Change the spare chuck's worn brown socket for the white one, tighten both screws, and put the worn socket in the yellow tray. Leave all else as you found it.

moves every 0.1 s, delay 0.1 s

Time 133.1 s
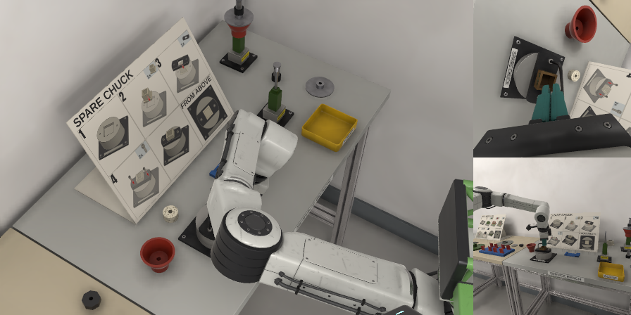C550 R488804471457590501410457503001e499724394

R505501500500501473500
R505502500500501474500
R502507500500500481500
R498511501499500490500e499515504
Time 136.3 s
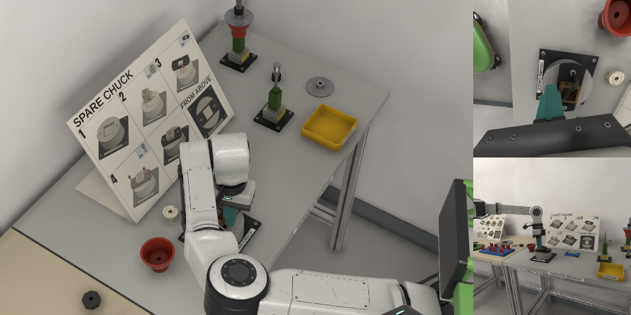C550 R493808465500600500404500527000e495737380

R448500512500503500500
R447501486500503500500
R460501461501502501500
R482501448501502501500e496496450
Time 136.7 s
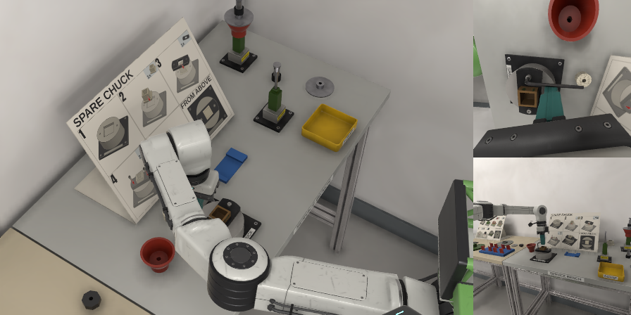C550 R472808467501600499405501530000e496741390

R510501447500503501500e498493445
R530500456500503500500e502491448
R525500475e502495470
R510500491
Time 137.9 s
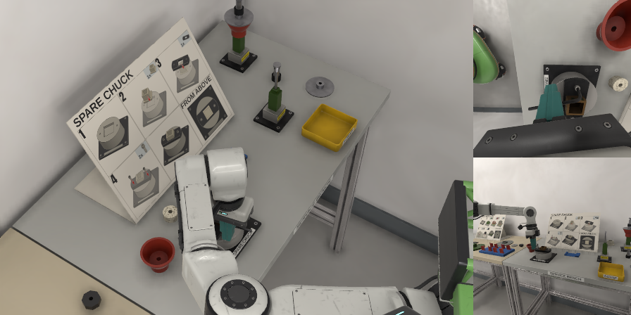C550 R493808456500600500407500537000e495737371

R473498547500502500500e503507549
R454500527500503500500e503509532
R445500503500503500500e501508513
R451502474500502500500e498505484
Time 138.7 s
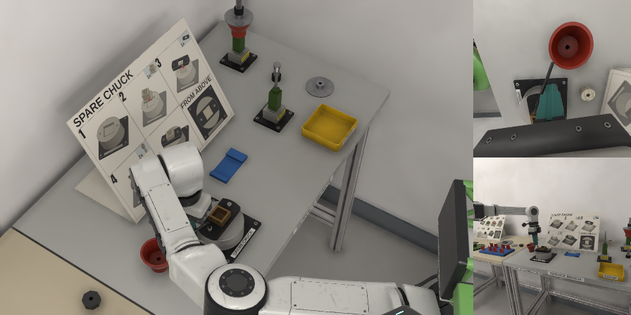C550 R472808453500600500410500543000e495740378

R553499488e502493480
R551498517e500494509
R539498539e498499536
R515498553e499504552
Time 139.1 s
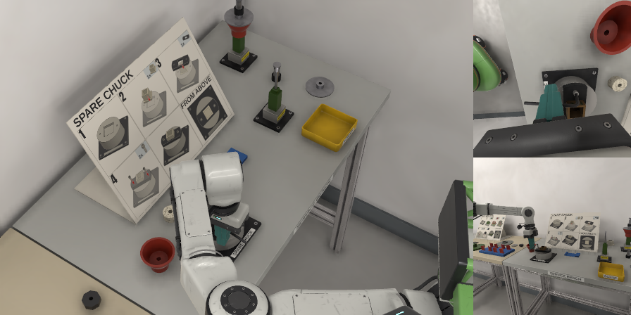C550 R491808452499600500411499545000e495737368

R489498554e502506554
R465500539e504506542
R450500519e503508526
R447501490e499507501
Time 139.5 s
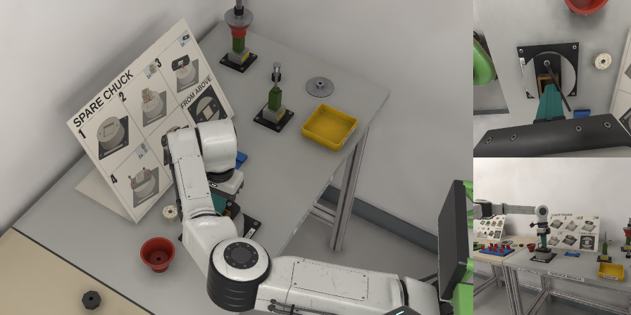C550 R484808471500600499410500544000e496739389

R456501467501500500500e497502475
R477502449e496497453
R503501445
R529498456
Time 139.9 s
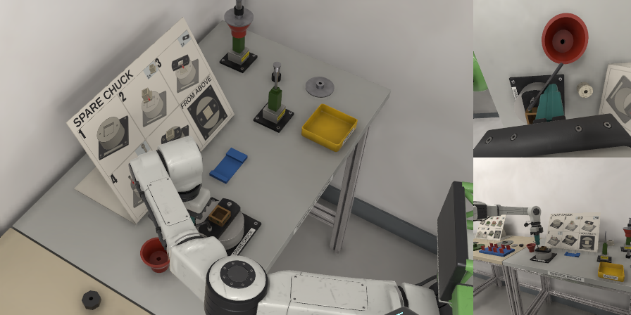C550 R470808456500600500410500544000e495740381

R548500474
R554499501e501492493
R549498525
R532498540
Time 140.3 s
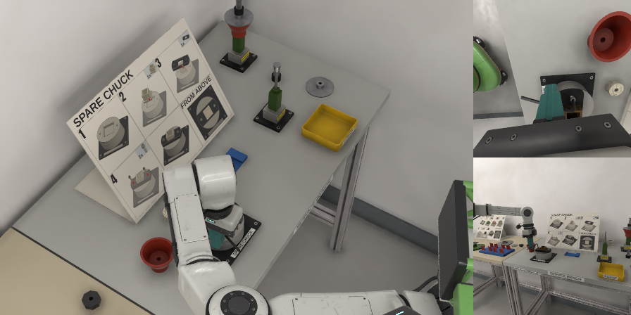C550 R489808450500600500410499544000e495738367

R513499544
R498499538e501503537
R491499529e502501529
R488499518
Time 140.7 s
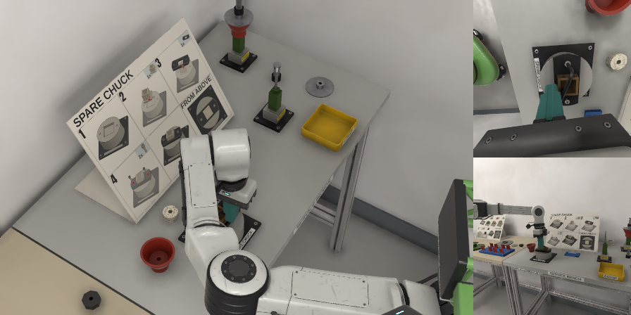C550 R493808466500600500410500544000e495738383

R491500511
R497499503
R503498498
R504491496
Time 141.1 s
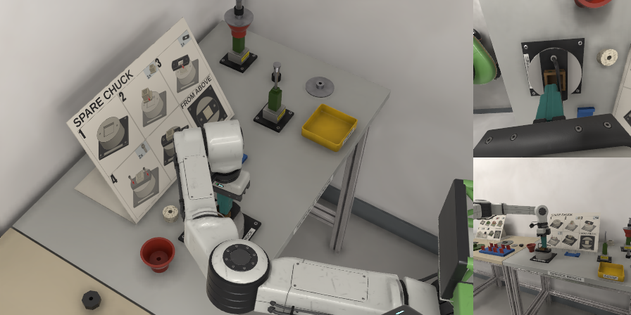C550 R491807470500600500410500544000e496739388

R503485497
R501481499
R499483502500500500519
R494488508
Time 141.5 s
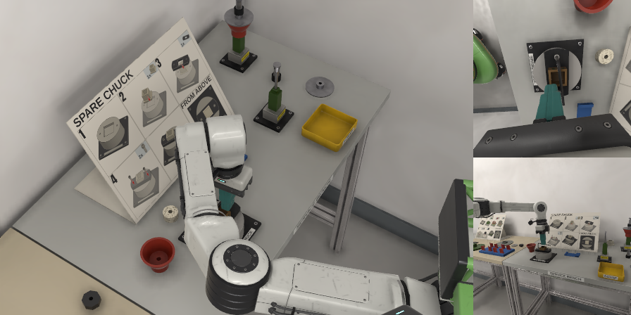C550 R492801469500600500410500544000e496736387

R491496513
R493500510
R497500504e501498506
Re501495502
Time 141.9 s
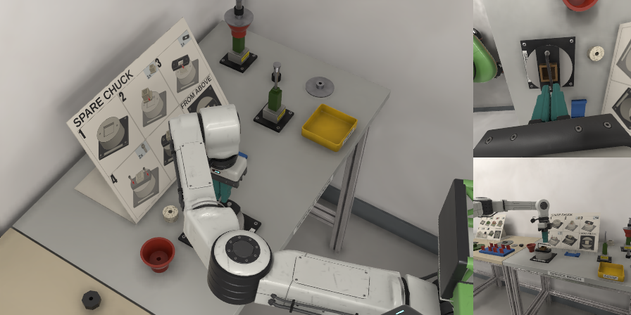C550 R489800473500600500410500544011e497736391

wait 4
R500500500
hold
hold
R501505500501502499500
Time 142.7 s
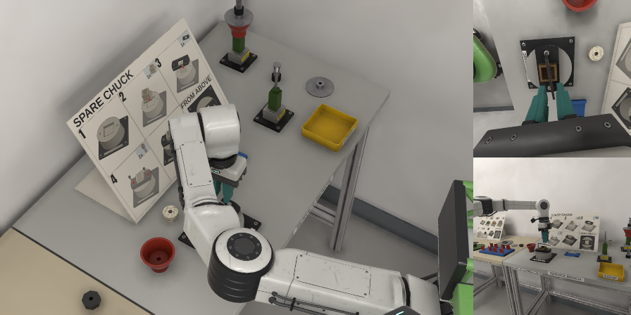C550 R489799473500600500410500544019e497735391

R501511500502503499500
R500515499
R500513499
R501508500
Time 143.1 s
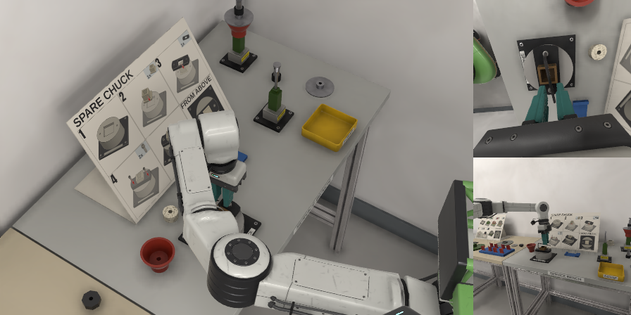C550 R489803473501600502412500547019e496738390

hold
hold
R500500500500500500481
hold
hold
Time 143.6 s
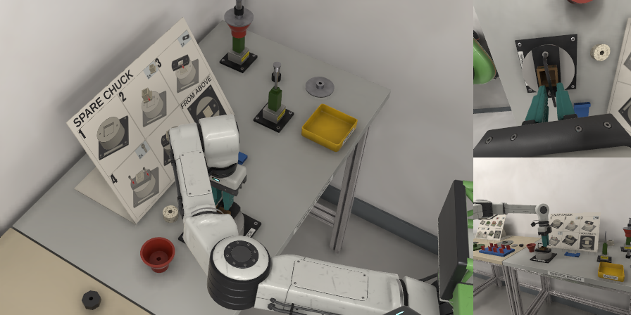C550 R489806473501600502412500547019e496739390

R500499500
hold
hold
hold
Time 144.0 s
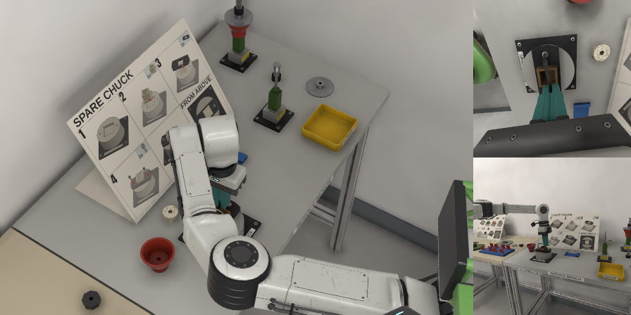C550 R489806473501600502412500547004e496739390

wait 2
R498498500503495499500
R494496501506489498500
R490496501507481497500
R486496502506474498500e499499488
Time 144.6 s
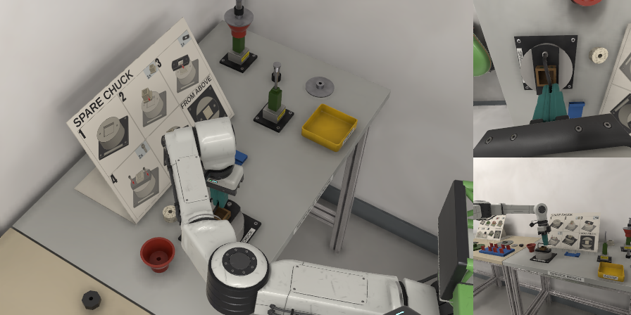C550 R487805473503600508407500537004e496740388

R484498501504469499500
R483499500501467500500
R483500498500467500500
R484500497500468501500e501492500
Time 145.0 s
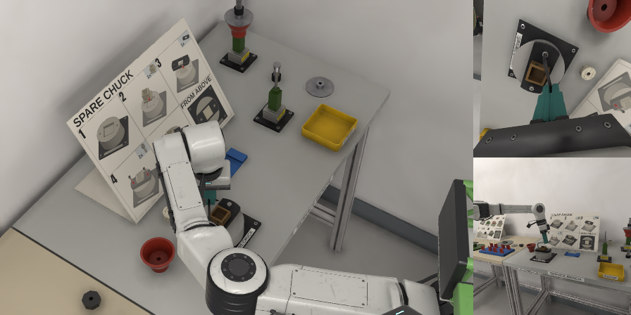C550 R480804474500599514400501492004e496740385

R487499496500473501500
R491499497499480500500
R495497498500490500500
R499493500
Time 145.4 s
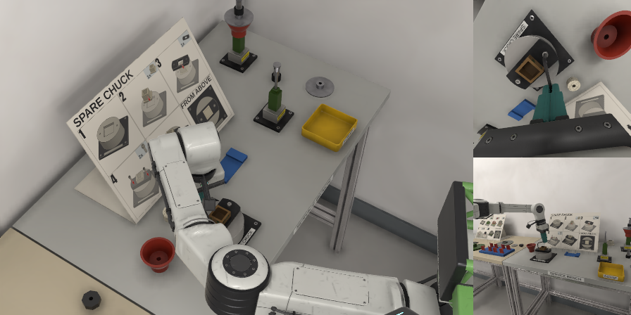C550 R475804473494599512409500458004e496738385

R504489504500503500500
R510488511500507500500
R520492522500515500500
R529497531500522500500e503501526
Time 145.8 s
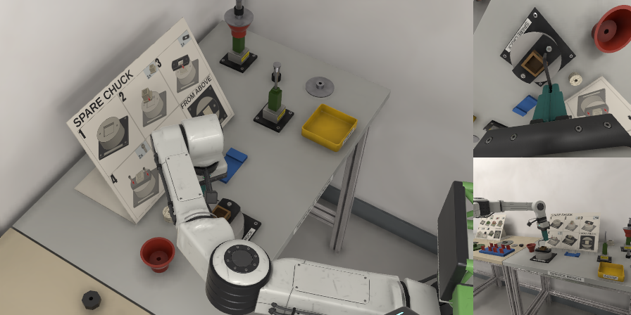C550 R478800476495599513407500464004e496736386

R532500534500525500500e505500529
R529500530500523500500e506501527
R521504521500516500500e504507519
R512505513500509500500e502507510
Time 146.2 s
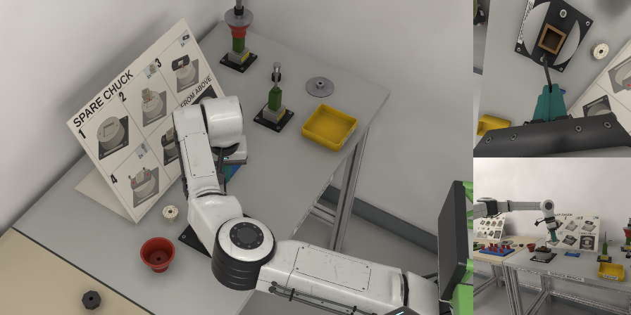C550 R491800489500599513400500497004e498737398

R505509505500504500500e501505506
R502510501
R501505500
hold
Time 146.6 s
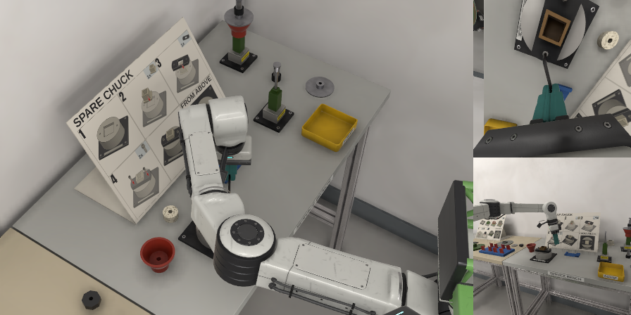C550 R493804491500599513400500502004e499739401

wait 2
R500501500
R500502500
hold
R500501500
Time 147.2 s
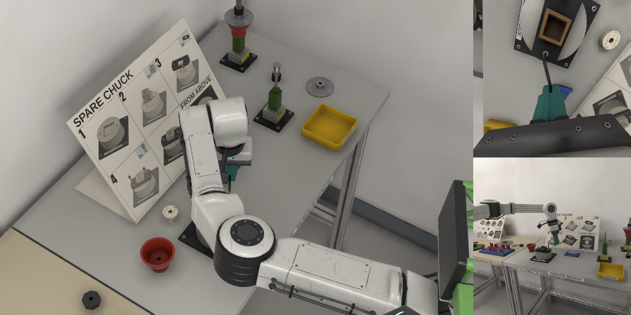C550 R493804491500599513400500502004e499740401

R499501500500497500500
R498501500500496500500
R501501500500502500500
R504502500500508500500
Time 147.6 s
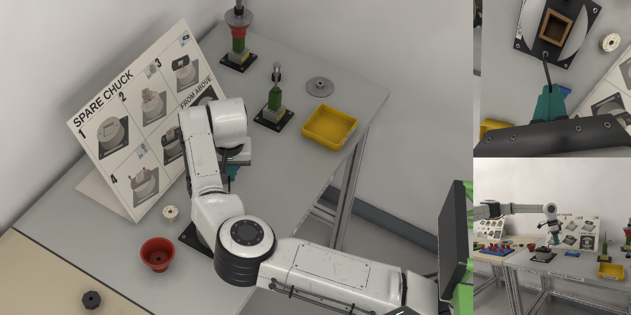C550 R493805491500599513400500499004e499740401

R503501500500505500500
R499501500501498500500
hold
R499500500500498500500
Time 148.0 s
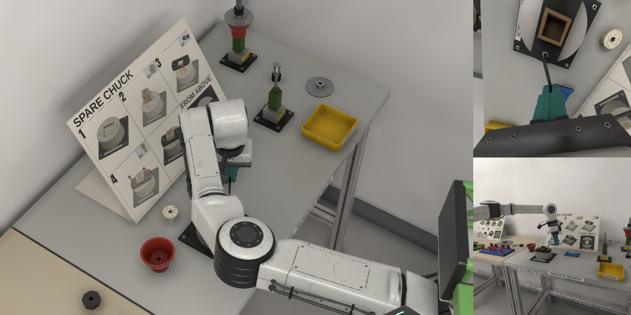C550 R493805491501599514400500503004e499741401

hold
hold
R500500500500500500510
R500500500500500500509
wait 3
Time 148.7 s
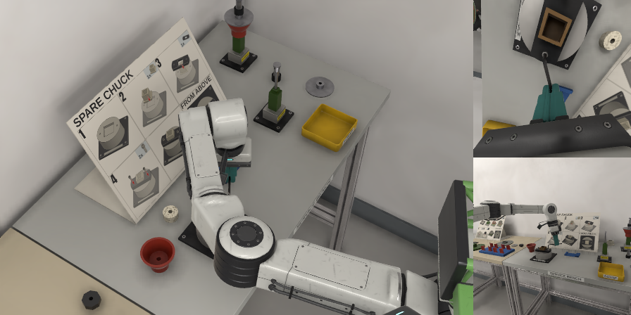C550 R493805491500599513400500502004e499741401

hold
hold
hold
R501495500
R501491500
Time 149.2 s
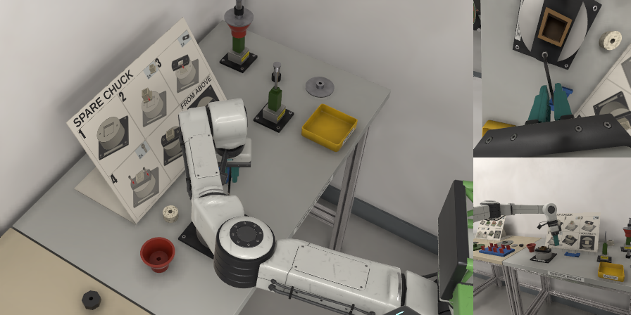C550 R493805491500599513400500502013e499741401

R502488499498500500500
R504489497496500500500
R513493495494500500500
R520499492493500500487e503489508
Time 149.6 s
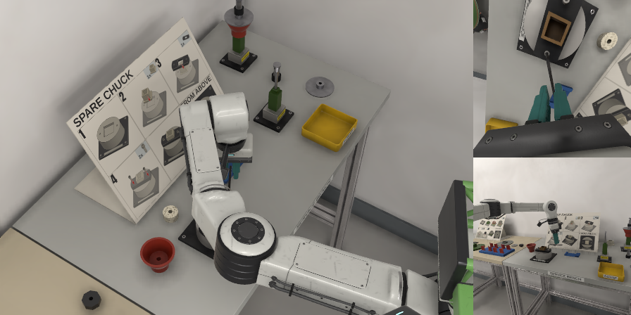C550 R494801490500599511400500502013e499738402

R517508493493500500500e503494509
R508513496494500500500e503502509
R503517499e501510506
R500516500
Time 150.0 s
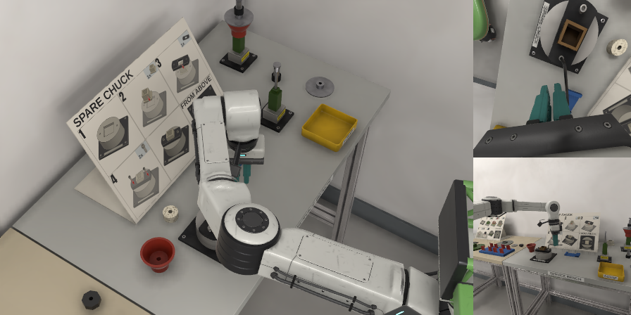C550 R500804488500600501400500502006e500737405

R492510503
R484504505500501500500
R471499501
R461498493500502500500
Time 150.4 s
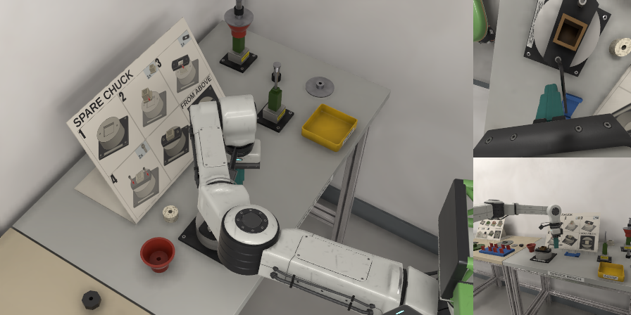C550 R497808489500600500400500503000e501740407

R459498475500502501500e494497480
R468498458500503501500e489495464
R491498447e488492447
R516498449500502500500
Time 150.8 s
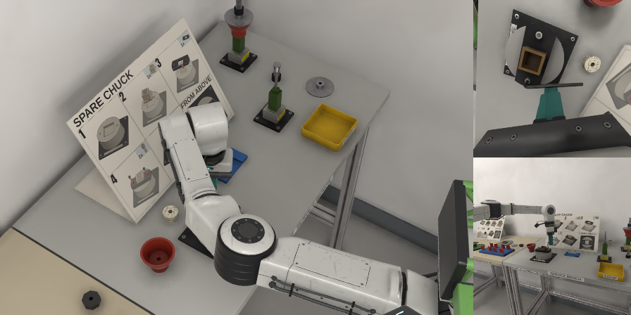C550 R481808479500600500400500506000e498740399

R539499463500503500500
R553499485500503499500e498494481
R553501513499503499500e501497513
R543501536e505498540
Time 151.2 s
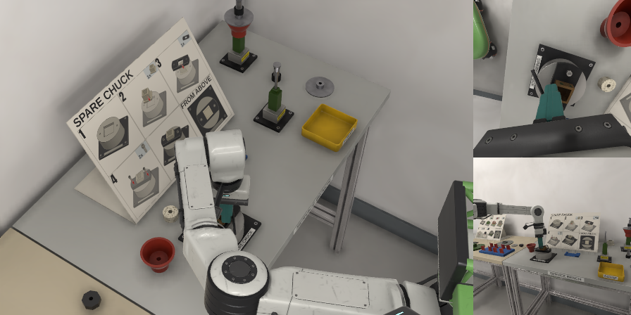C550 R494808464500600501400500510000e495737382

R519503551499502500500
R493500554500503500500
R468500542501503500500
R452500523501503500500e507507524
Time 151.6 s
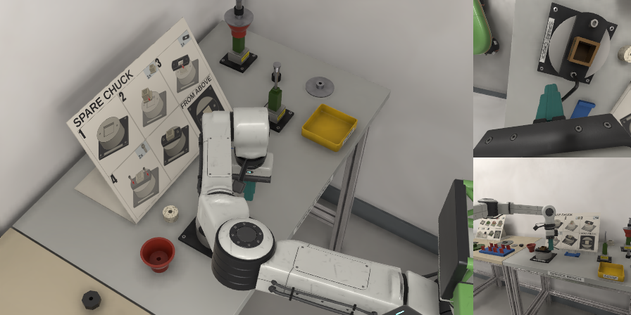C550 R503808482500600499401500513000e499739401

R446499495e500501500
R453498471500502500500
R473497452500503500500
R498497446501503501500
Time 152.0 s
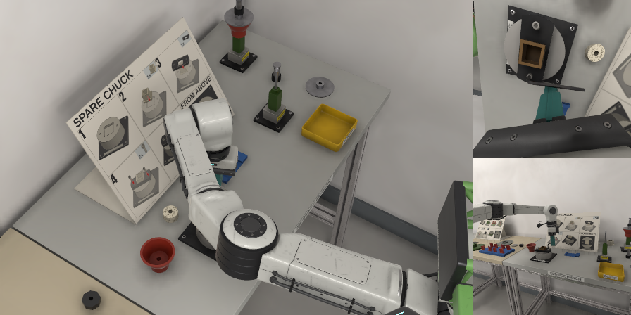C550 R483808483501600499401501517000e499741403

R526499453500503501500e492489446
R546500469500503500500e497488465
R554500497
R551501521499502499500
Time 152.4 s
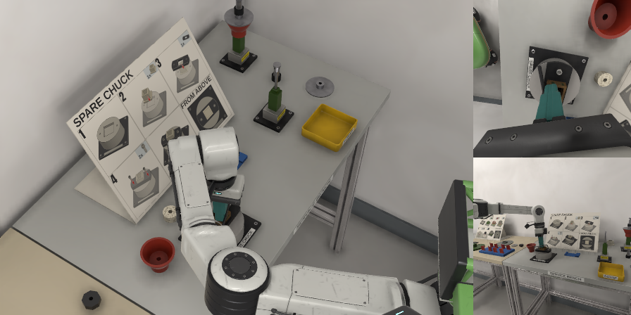C550 R491807464499600501402499521000e496737383

R534501544499503499500
R510502554500503500500e509507553
R482501550500503500500e511506548
R460500536e510508536
